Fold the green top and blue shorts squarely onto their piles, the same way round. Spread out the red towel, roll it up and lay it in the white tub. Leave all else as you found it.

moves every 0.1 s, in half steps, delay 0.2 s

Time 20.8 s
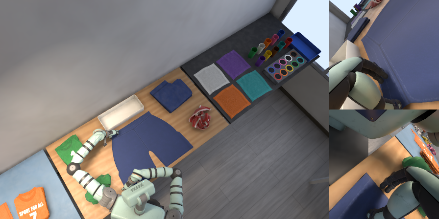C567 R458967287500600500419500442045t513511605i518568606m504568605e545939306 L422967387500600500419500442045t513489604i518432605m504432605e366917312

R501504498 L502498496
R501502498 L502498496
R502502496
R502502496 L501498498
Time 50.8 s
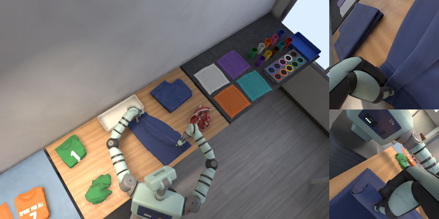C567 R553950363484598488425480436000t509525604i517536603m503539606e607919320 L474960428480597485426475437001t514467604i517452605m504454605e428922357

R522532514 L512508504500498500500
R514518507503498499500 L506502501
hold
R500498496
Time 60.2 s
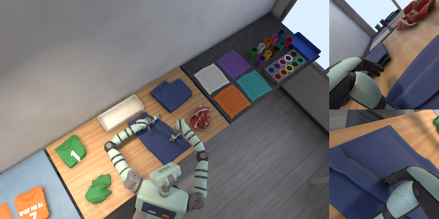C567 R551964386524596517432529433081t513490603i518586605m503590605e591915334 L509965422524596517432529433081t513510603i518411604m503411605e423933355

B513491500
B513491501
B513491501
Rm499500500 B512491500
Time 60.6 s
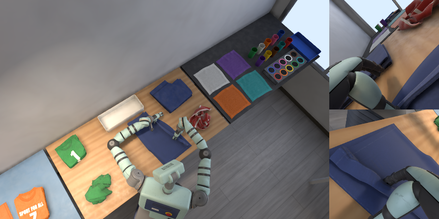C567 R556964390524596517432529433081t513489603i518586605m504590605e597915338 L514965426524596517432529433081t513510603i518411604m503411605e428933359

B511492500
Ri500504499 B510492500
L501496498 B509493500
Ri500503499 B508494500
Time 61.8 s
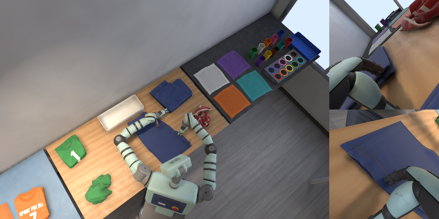C567 R566964398524596517432529433081t513489603i518589604m504590605e607915346 L524965434524596517432529433081t513510603i518411604m503411605e439933367

hold
hold
hold
hold
hold
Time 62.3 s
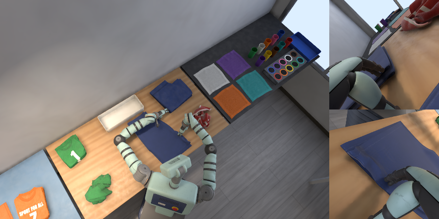C567 R566964398524596517432529433081t513489603i518589604m504589605e607915346 L524965434524596517432529433081t513510603i518411604m503411605e439933367

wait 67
R498468490 L502466496498494504500
R496438487 L502438496496488504500
R495428484 L502426496494486504500
R497432483 L505432494493486505500
R500444487 L527452478492484507500
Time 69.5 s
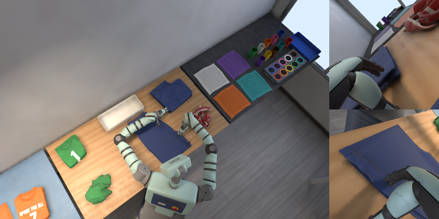C567 R566956397524596517432529433081t513489603i518589604m504589605e607909345 L524957434521596516435526428081t513510603i518411604m503411605e440927368

R502458487 L547470461492480507500
R503464486 L555478454491478509500
R503464486 L556480452491478509500
R503464486 L556480452491480509500
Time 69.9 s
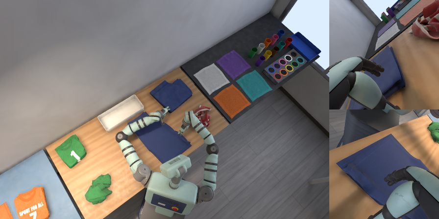C567 R565945394524596517432529433081t513489603i518589604m504589605e608903344 L531948428514598512445518419081t513510603i518411604m503411605e447922373

R503464486 L556480452491480509500
R503464486 L557482450491478509500
R503464486 L556482452489478508500
R505466487 L556480452490478506500
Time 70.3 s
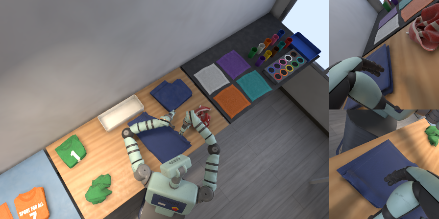C567 R565937392524596517432529433081t513489603i518589604m504589605e609898343 L543944418506600507458509410081t513510603i518411604m503411605e460916378

R504466488 L552480455492480507500
R500478491 L532486472496488504500
hold
hold
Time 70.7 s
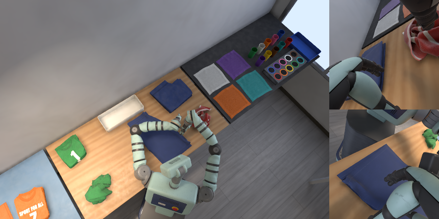C567 R566931390524596517432529433081t513489603i518589604m504589605e610895342 L553941409501600501470501404081t513510603i518411604m503411605e472910380

R498496495
hold
hold
hold
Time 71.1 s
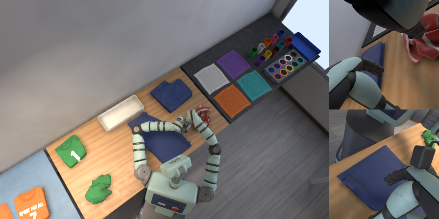C567 R566931390524596516432529433081t513489603i518589604m504589605e609895342 L554940408501600501472501404081t513510603i518411604m503411605e473909380

hold
hold
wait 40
R515498496
R531502500
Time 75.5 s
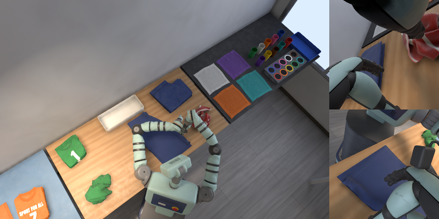C567 R566931390524596516432529433081t513489603i518589604m504589605e609895342 L554940408501600501472501404081t513510603i518411604m503411605e473909380

R540506500
R540508500
R539506502
R538506499500502500500
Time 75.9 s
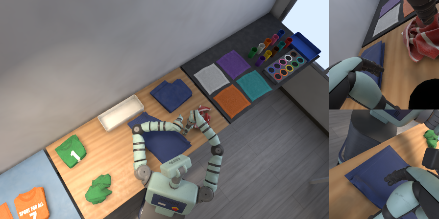C567 R573932390524596517432529433081t513489603i518589604m504589605e613895341 L554941408500600500472501404081t513510603i518411604m503411605e474909380

R540500491500514504500
R542494483500524509500
R543492477499528511500
R541492476496530512500
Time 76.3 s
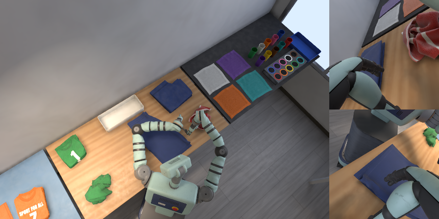C567 R581933390523596515427527438081t513489603i518589604m504589605e620896339 L554941408500600500472500404081t513510603i518411604m503411605e473909380

R540492478496530512500
R542492479496530512500
R542492479498530513500
R540492478499530511500
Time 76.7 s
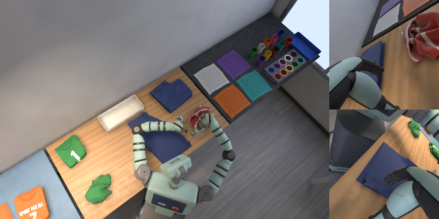C567 R591932385517598509412519456081t513489603i518589604m504589605e634900333 L554941408500600500472500404081t513510603i518411604m503411605e473909380

R540492478497530510500
R540492478496530512500
R542492479496530512500
R542492479498530513500e538526465
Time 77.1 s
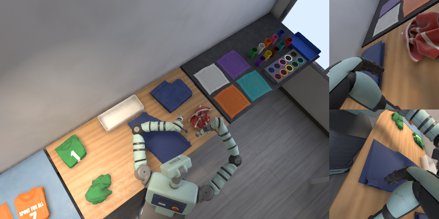C567 R600931381510599504403511478081t513489603i518589604m504589605e645904325 L554941408500600500472500404081t513510603i518411604m503411605e473909380

R540492478498530513500
R538494479497526510500
R522494487497516505500
hold
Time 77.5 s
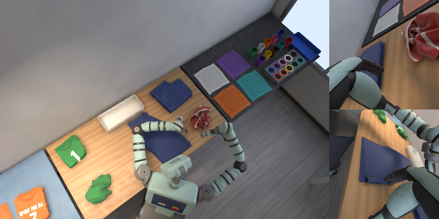C567 R610929376501600501400501503081t513489603i518589604m504589605e657909313 L554941408500600500472500404081t513510603i518411604m503411605e473909380

hold
hold
hold
hold
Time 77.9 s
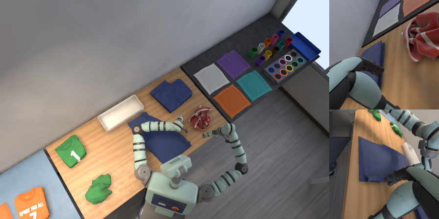C567 R611929376500600500400500505081t513489603i518589604m504589605e657909313 L554941408500600500472500404081t513510603i518411604m503411605e473909380

hold
R496498498
hold
R498498499
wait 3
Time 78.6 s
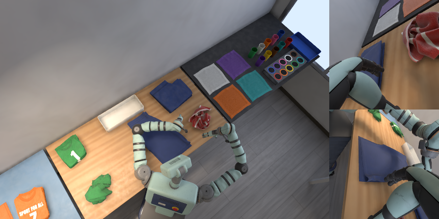C567 R611929376500600500400500505081t513489603i518589604m504589605e657909313 L554941408500600500472500404081t513510603i518411604m503411605e473909380

R494496499504500502500
R487494503506498505500
R476490508509496509500e494498508
R462488512512494515500e494494508
R450482515516492522500e494496508
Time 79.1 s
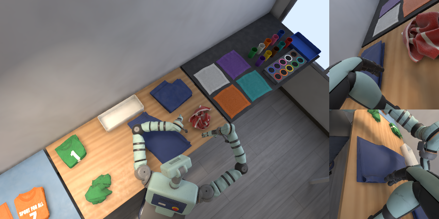C567 R609929377497600503400497504081t513489603i518589604m504589605e657910313 L554941408500600500472500404081t513510603i518411604m503411605e473909380

R442478518520494528500e493498510
R433468522524496532500e494498508
R424460522525500539500e493498510
R419452526522506545500e492500512
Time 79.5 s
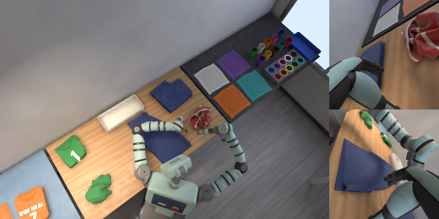C567 R597925381479597516402480497081t513489603i518589604m504589605e656908314 L554941408500600500472500404081t513510603i518411604m503411605e473909380

R421442532521512551500e492498512
R427436537518518554500e492500512
R438434543510528555500e489494512
R451436549504538554500e490494511
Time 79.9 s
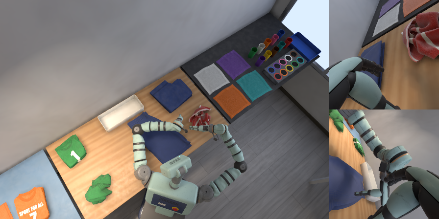C567 R577912390447577534417444498081t513489603i518589604m504589605e654907316 L554941408500600500472500404081t513510603i518411604m503411605e474909380

R469446556496546552500e490496511
R489466562488554546500e492502512
R507490566478560538500e493502510
R523520565471564530500e488498514
